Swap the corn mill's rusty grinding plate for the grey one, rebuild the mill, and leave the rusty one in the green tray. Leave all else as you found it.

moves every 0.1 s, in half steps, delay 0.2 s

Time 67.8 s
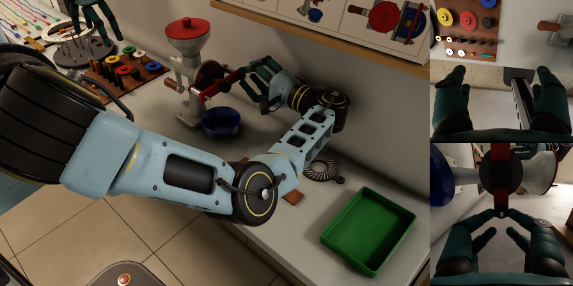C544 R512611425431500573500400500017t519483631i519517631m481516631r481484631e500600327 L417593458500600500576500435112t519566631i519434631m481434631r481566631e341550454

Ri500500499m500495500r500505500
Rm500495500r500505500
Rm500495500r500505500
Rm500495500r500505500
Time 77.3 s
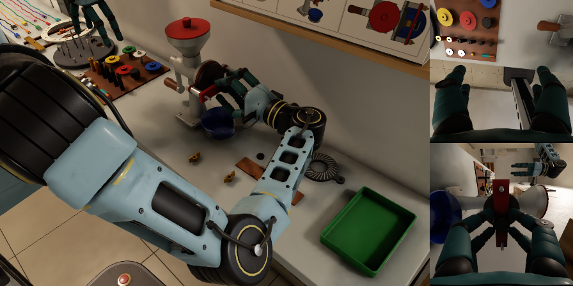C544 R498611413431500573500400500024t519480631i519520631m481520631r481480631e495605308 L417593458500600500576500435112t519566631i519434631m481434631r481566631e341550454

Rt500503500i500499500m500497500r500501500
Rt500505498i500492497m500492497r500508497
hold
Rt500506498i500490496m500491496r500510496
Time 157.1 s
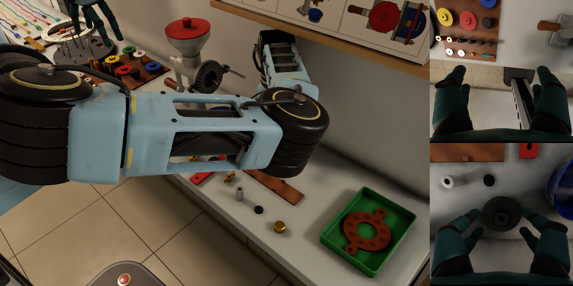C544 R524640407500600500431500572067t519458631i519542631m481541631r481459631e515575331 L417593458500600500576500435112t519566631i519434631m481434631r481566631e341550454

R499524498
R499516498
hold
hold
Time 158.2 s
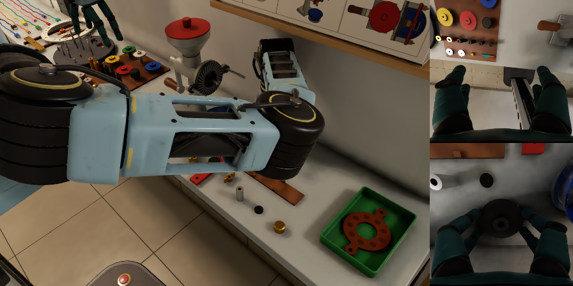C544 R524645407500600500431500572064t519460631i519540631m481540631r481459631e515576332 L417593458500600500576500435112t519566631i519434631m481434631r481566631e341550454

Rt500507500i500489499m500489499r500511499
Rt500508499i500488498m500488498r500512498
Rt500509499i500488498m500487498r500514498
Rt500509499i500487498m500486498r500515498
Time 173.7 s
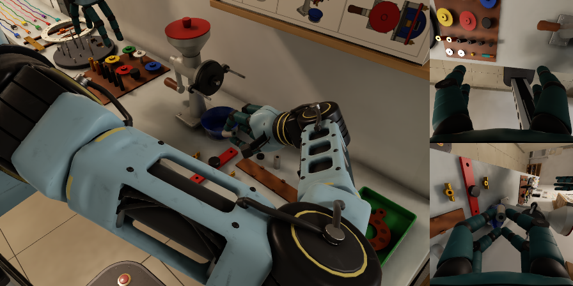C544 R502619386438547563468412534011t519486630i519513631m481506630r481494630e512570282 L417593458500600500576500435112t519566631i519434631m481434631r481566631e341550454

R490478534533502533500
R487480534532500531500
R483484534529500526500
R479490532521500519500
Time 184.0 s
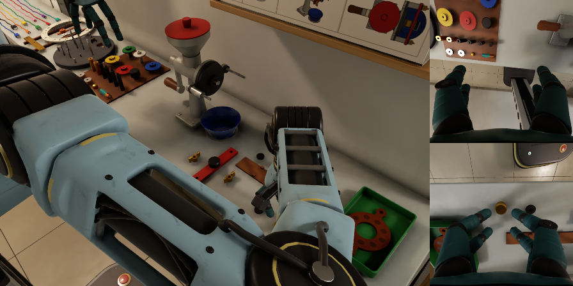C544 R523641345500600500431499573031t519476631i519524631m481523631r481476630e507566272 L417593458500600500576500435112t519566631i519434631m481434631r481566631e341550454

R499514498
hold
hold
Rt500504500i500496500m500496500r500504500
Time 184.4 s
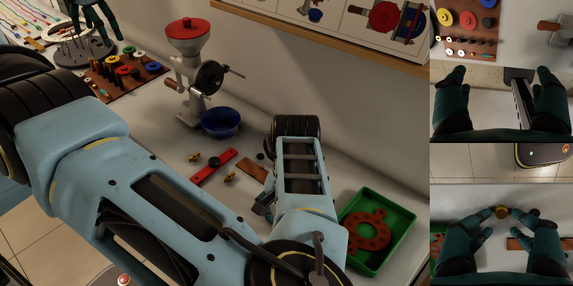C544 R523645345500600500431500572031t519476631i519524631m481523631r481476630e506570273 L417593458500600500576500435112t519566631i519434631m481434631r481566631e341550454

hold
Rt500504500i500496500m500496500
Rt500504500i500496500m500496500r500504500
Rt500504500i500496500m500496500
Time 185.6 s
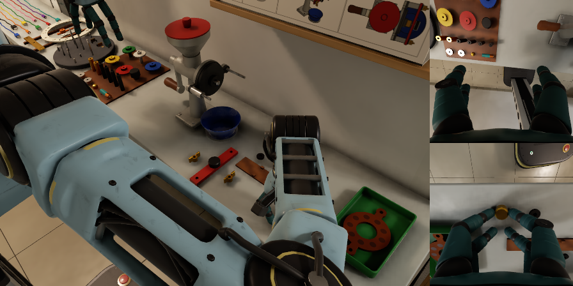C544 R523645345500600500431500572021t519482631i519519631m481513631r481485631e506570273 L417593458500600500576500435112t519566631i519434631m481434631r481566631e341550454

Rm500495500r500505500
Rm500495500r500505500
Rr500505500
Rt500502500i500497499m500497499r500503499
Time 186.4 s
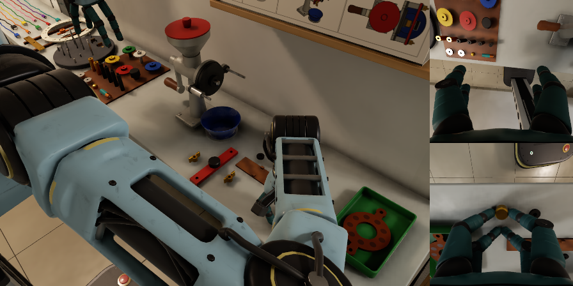C544 R523645345500600500431500572020t519483631i519519631m481506631r481493631e506570273 L417593458500600500576500435112t519566631i519434631m481434631r481566631e341550454

Rt500507497i500488496m500487494r500513494
Ri500487495m500486493r500514493
Rt500508497i500487495m500485493r500514493
hold
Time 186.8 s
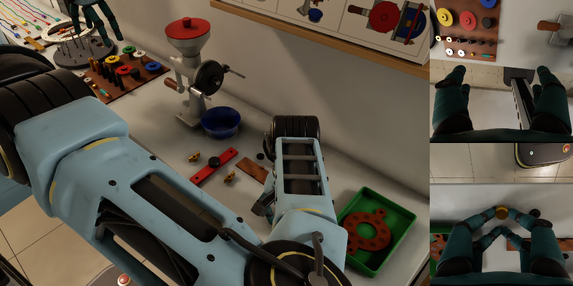C544 R523645345500600500431500572017t519484631i519517631m481505631r481493631e506570273 L417593458500600500576500435112t519566631i519434631m481434631r481566631e341550454

hold
hold
hold
R499498498
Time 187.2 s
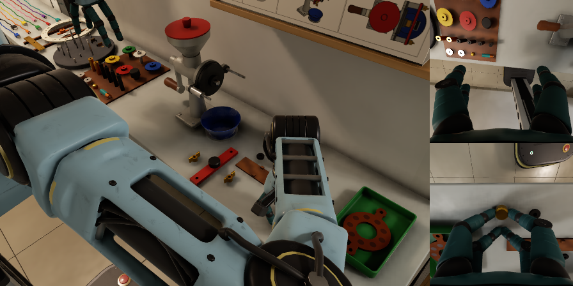C544 R523645345500600500431500572016t519485631i519517631m481505631r481494631e506570273 L417593458500600500576500435112t519566631i519434631m481434631r481566631e341550454

hold
hold
hold
hold
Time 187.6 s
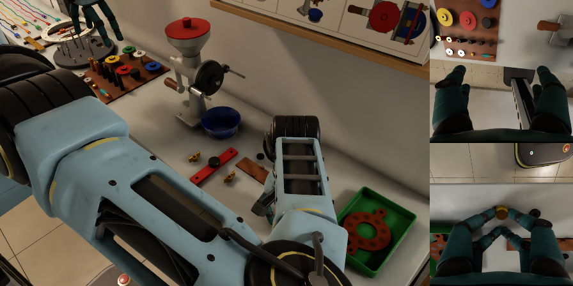C544 R523645345500600500431500572016t519485631i519517631m481505631r481494631e506570273 L417593458500600500576500435112t519566631i519434631m481434631r481566631e341550454

hold
hold
hold
hold
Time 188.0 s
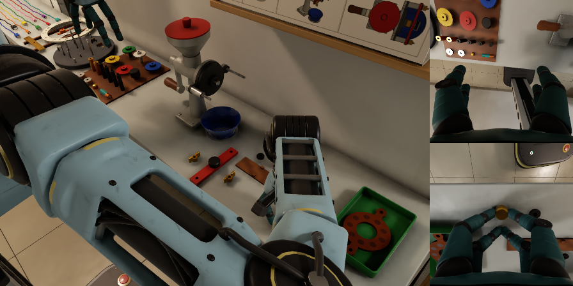C544 R523645345500600500431500572016t519485631i519517631m481505631r481494631e506570273 L417593458500600500576500435112t519566631i519434631m481434631r481566631e341550454

hold
R499492498
R499484498
R497476502504500505500
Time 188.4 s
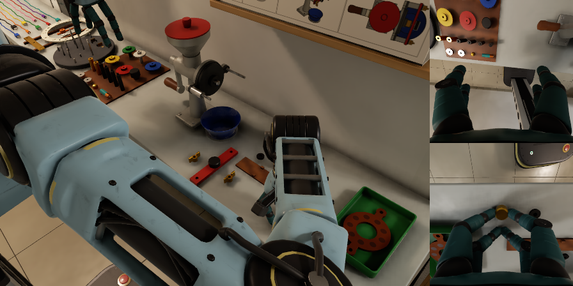C544 R523645345500600500431500572016t519485631i519517631m481505631r481494631e506570273 L417593458500600500576500435112t519566631i519434631m481434631r481566631e341550454

R495472511510500510500
R493466525517500517500
R491464539525500524500
R489462553530500528500
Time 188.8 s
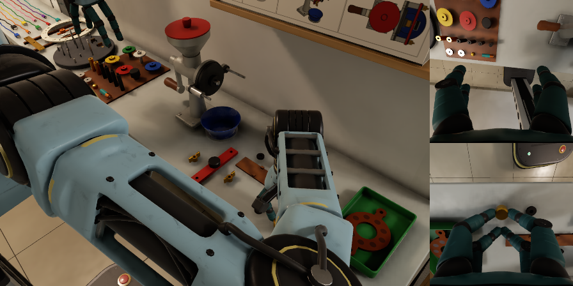C544 R523641346498600502431497572016t519485631i519517631m481505631r481494631e507567272 L417593458500600500576500435112t519566631i519434631m481434631r481566631e341550454

R486464559534500530500
R484466563535500531500
R484468566535500531500
R484468566534500530500
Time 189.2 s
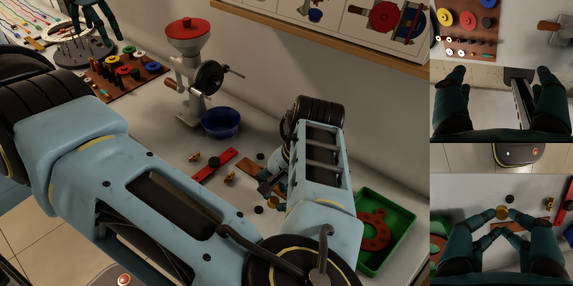C544 R521635354482597518433475570016t519485631i519517631m481505631r481494631e507568273 L417593458500600500576500435112t519566631i519434631m481434631r481566631e341550454

R482470567534500530500
R481470566532500531500
R481470566532500531500
R482470567534502530500
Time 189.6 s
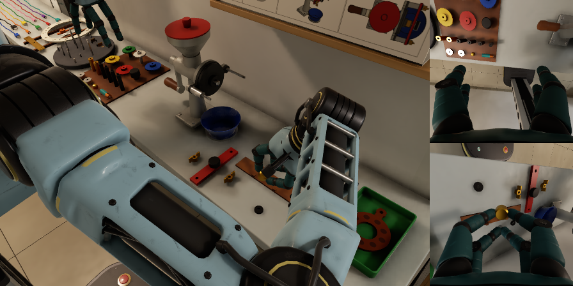C544 R518629367465586537440449562016t519485631i519517631m481505631r481494631e506578276 L417593458500600500576500435112t519566631i519434631m481434631r481566631e341550454

R481470566534502530500
R481472566534500530500
R481470566534500530500e484556553
R482472567534500530500
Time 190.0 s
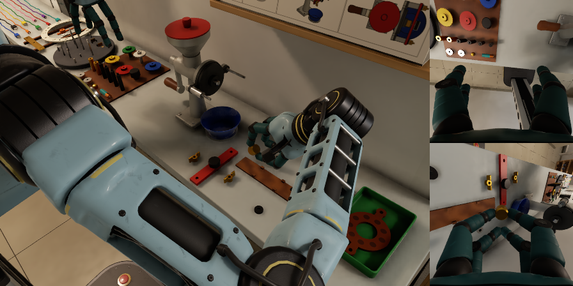C544 R515625377451571550451430552016t519485631i519517631m481505631r481494631e504587283 L417593458500600500576500435112t519566631i519434631m481434631r481566631e341550454

R482472567535502531500
R482474567534502530500
R479476567532500531500
R476476569532500531500
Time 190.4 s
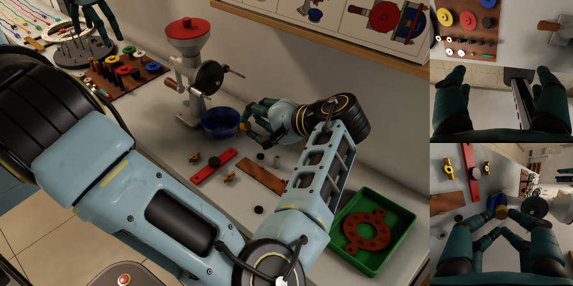C544 R511618391439546564468411533016t519485631i519517631m481505631r481494631e502596293 L417593458500600500576500435112t519566631i519434631m481434631r481566631e341550454

R474478570532500531500
R471480570531502529500
R469484567528502525500
R468490555520502518500
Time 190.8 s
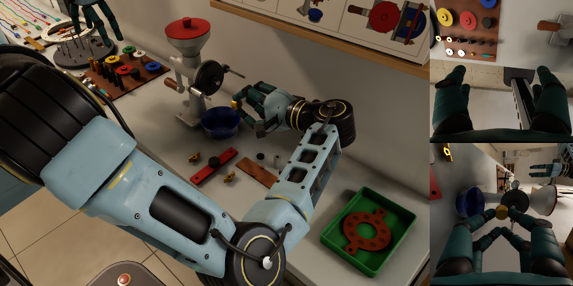C544 R507614404432520570486402515016t519485631i519517631m481505631r481494631e498603304 L417593458500600500576500435112t519566631i519434631m481434631r481566631e341550454

R470496541513502511500
R481496521506502505500
hold
R497498500
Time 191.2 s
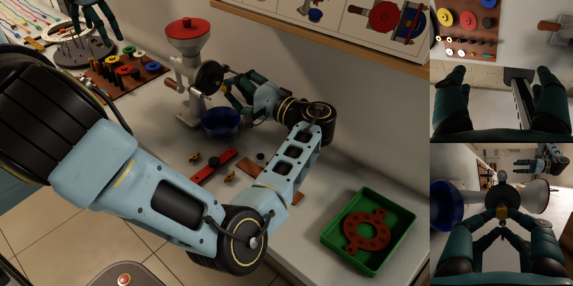C544 R502612415431502572499400502016t519485631i519517631m481505631r481494631e494607313 L417593458500600500576500435112t519566631i519434631m481434631r481566631e341550454

hold
hold
hold
hold
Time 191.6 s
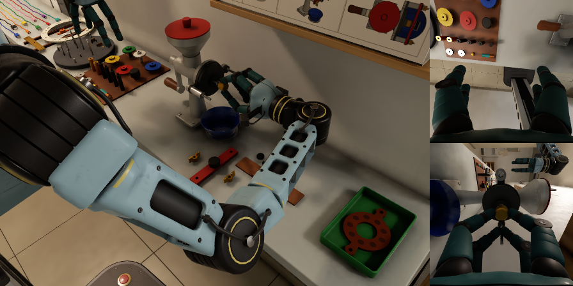C544 R501611416431501573500400500016t519485631i519517631m481505631r481494631e493607314 L417593458500600500576500435112t519566631i519434631m481434631r481566631e341550454

hold
hold
hold
hold
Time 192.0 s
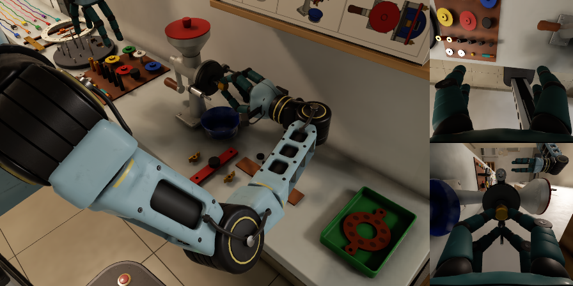C544 R501611416431501573500400500016t519485631i519517631m481505631r481494631e493607314 L417593458500600500576500435112t519566631i519434631m481434631r481566631e341550454

hold
hold
hold
hold
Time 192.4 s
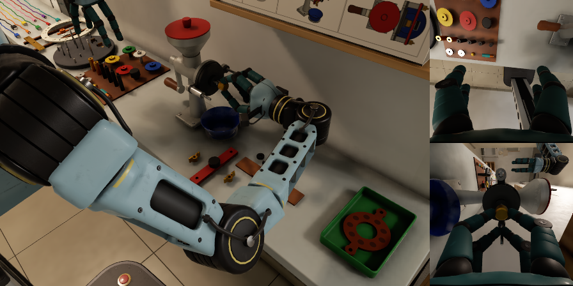C544 R501611416431501573500400501016t519485631i519517631m481505631r481494631e493607314 L417593458500600500576500435112t519566631i519434631m481434631r481566631e341550454

hold
hold
hold
hold
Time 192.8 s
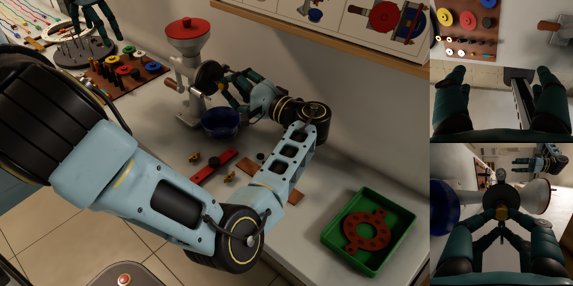C544 R501611416431501573500400501016t519485631i519517631m481505631r481494631e493607314 L417593458500600500576500435112t519566631i519434631m481434631r481566631e341550454

hold
hold
R497498500
R495500504501500502500
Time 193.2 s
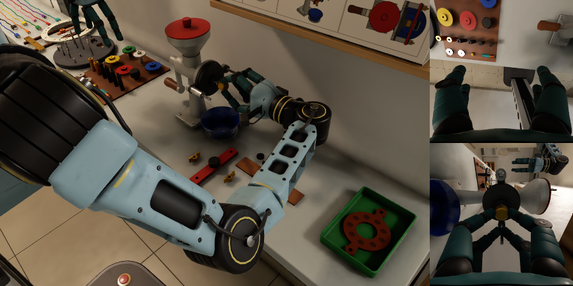C544 R501611416431501573500400501016t519485631i519517631m481505631r481494631e493607314 L417593458500600500576500435112t519566631i519434631m481434631r481566631e341550454

R494500505
R492500506
R492498506
R492498506
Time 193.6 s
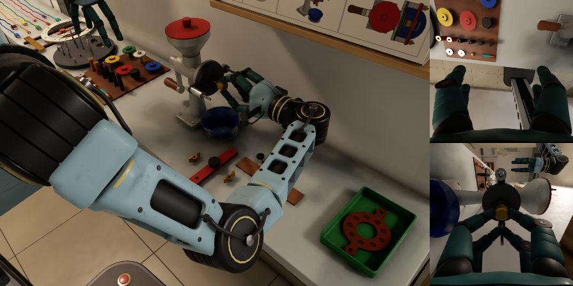C544 R500611416431500573500400500016t519485631i519517631m481505631r481494631e493607314 L417593458500600500576500435112t519566631i519434631m481434631r481566631e341550454

R492498506
R492498506
R492498503
hold
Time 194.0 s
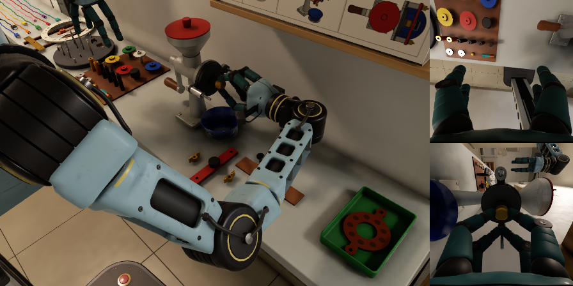C544 R499611418431500572500400500016t519485631i519517631m481505631r481494631e493607315 L417593458500600500576500435112t519566631i519434631m481434631r481566631e341550454

hold
hold
hold
hold
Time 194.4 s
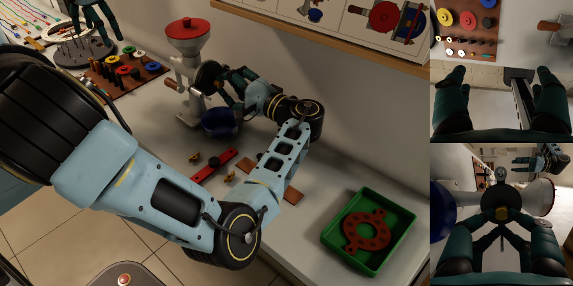C544 R498611419431500573500400500016t519485631i519516630m481505631r481494631e493608315 L417593458500600500576500435112t519566631i519434631m481434631r481566631e341550454

hold
R495498504
R490498507t500506498i500491497m500489495r500511495
R490498507t500502499i500497499m500496498r500504498
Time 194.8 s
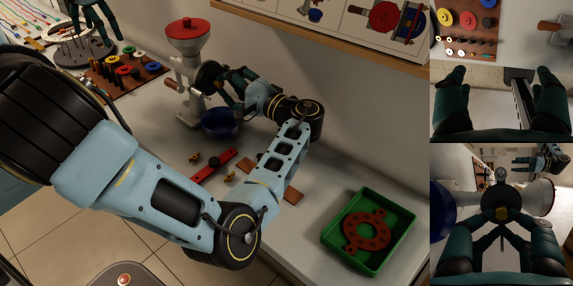C544 R498611419431500573500400500016t519485631i519516630m481505631r481494631e493608315 L417593458500600500576500435112t519566631i519434631m481434631r481566631e341550454

Rt500499500i500501500m500501500r500499500
Rt500497500i500503500m500503500r500497500
Rt500495500i500505500m500505500r500495500
R499500498t500489500i500511500m500517499r500485499
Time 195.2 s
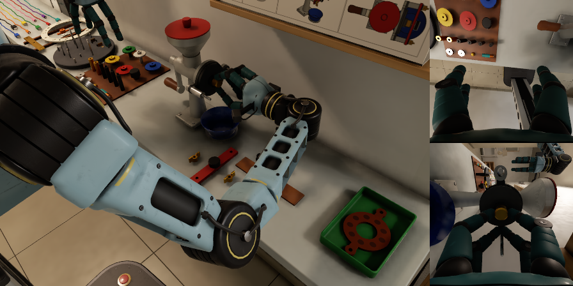C544 R497611420431500572500400500017t519484631i519517631m481505632r481493631e492608316 L417593458500600500576500435112t519566631i519434631m481434631r481566631e341550454

Rt500490500i500507500
Rt500497500i500502500
Rt500503500
hold
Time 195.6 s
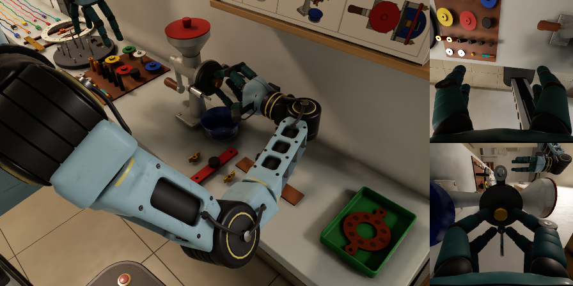C544 R497611420431500573500400500035t519474631i519525631m481518631r481482631e492608316 L417593458500600500576500435112t519566631i519434631m481434631r481566631e341550454

hold
hold
hold
hold
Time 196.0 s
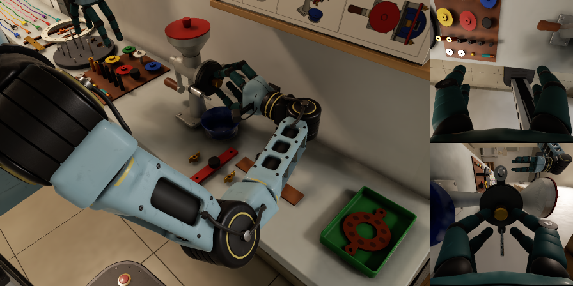C544 R497611420431500573500400500032t519476631i519524631m481523631r481477631e492608316 L417593458500600500576500435112t519566631i519434631m481434631r481566631e341550454

hold
hold
hold
hold
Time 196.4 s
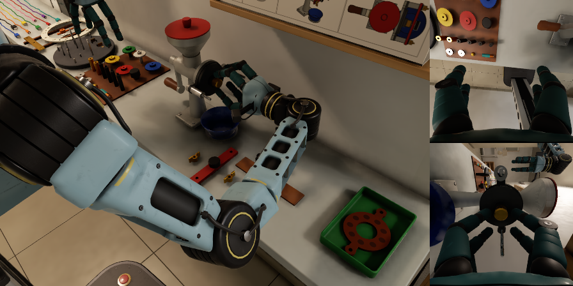C544 R497611420431500573500400500031t519477631i519524631m481523631r481477631e492608316 L417593458500600500576500435112t519566631i519434631m481434631r481566631e341550454

hold
hold
hold
hold
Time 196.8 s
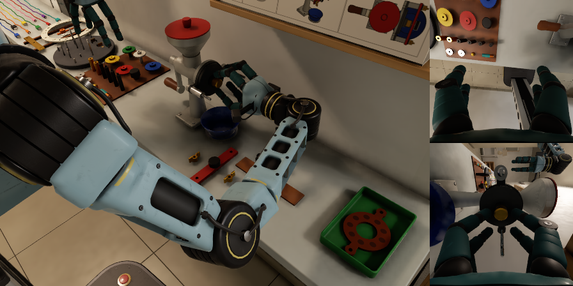C544 R497611420431500573500400500031t519477631i519524631m481523631r481477631e492608316 L417593458500600500576500435112t519566631i519434631m481434631r481566631e341550454

hold
hold
hold
hold
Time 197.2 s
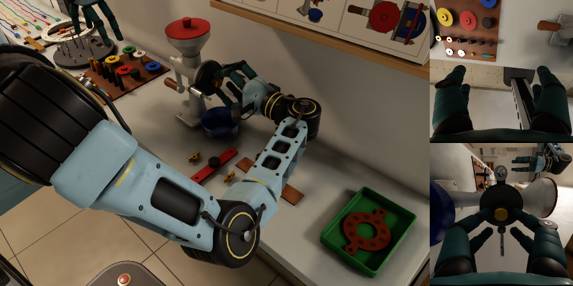C544 R497611420431500573500400500031t519477631i519524631m481523631r481477631e492608316 L417593458500600500576500435112t519566631i519434631m481434631r481566631e341550454

hold
hold
hold
hold
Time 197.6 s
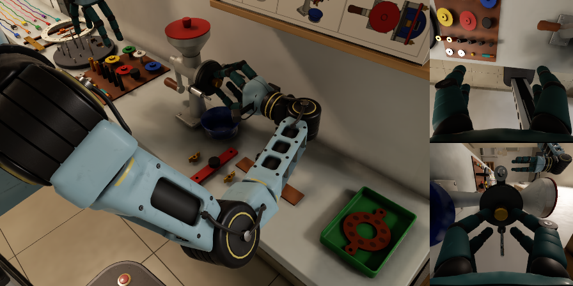C544 R497611420431500573500400500031t519477631i519524631m481523631r481477631e492608316 L417593458500600500576500435112t519566631i519434631m481434631r481566631e341550454

R509498486
R521498475e503498493
R537498459e508494487
R546500447499500498500e513490481
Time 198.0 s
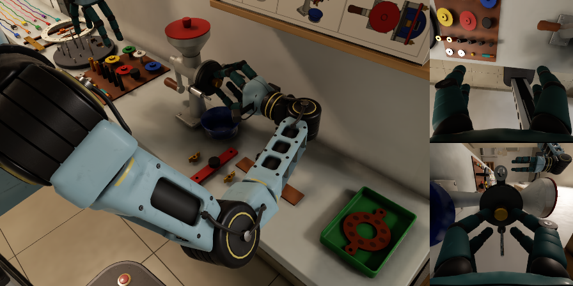C544 R497611420431500573500400500031t519477631i519524631m481523631r481477631e492608316 L417593458500600500576500435112t519566631i519434631m481434631r481566631e341550454

R553502440489500488500t500503499i500495499m500495499r500505499e528478467
R554506439475500476500t500502500i500498500m500498500r500502500e538468458
R548514441463500465500t500503499i500496499m500496499r500504499
R541524441455500458500t500499501i500501501m500501501r500498501
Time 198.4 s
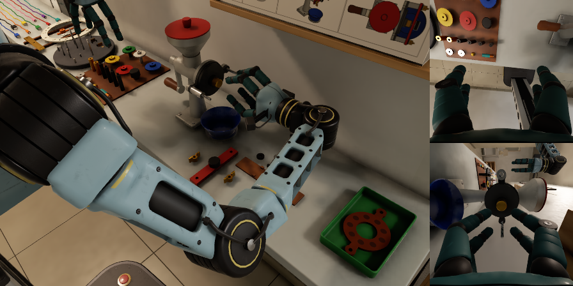C544 R505612411431503573498400502030t519477631i519523631m481523631r481477630e495606312 L417593458500600500576500435112t519566631i519434631m481434631r481566631e341550454

R534532441453500455500t500502499i500496499m500496499r500504499
R528540440453500452500t500499501i500501501m500501501r500498501
R526546437452500451500r500499501
R523550436451500452500t500499501
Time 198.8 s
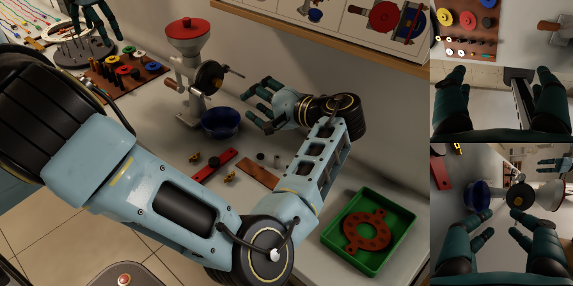C544 R512615402435531569479405523026t519479631i519521630m481521631r481479630e502598302 L417593458500600500576500435112t519566631i519434631m481434631r481566631e341550454

R524550441451500452500
R524546448451500452500e519468486
R524542461452500453500
R523536471452500453500
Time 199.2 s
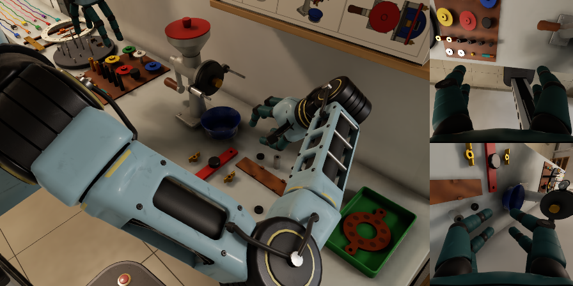C544 R518626390452571552451429551027t519478631i519521631m481521631r481479631e507590294 L417593458500600500576500435112t519566631i519434631m481434631r481566631e341550454

R523526488450500455500
R523518501448500456500
R521512515451500459500
R517506520456500463500
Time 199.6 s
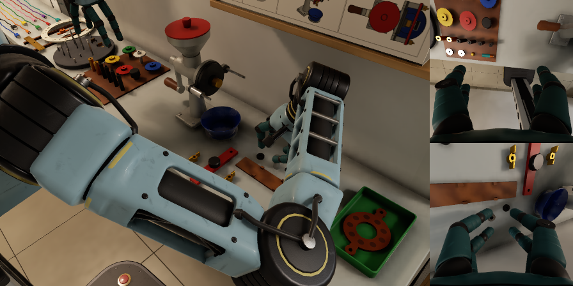C544 R523634384476593528435463567027t519478631i519522631m481521631r481478631e510587297 L417593458500600500576500435112t519566631i519434631m481434631r481566631e341550454

R510502517471500474500
hold
hold
hold
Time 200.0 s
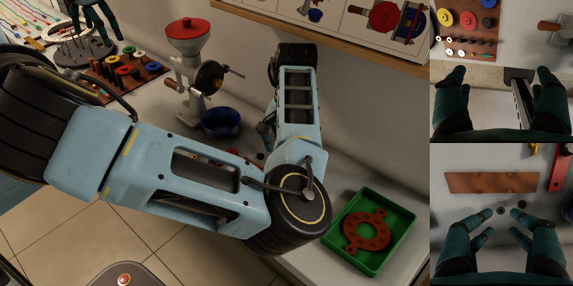C544 R527636386496600504431495572027t519478631i519522631m481521631r481478631e512587310 L417593458500600500576500435112t519566631i519434631m481434631r481566631e341550454

hold
hold
hold
hold
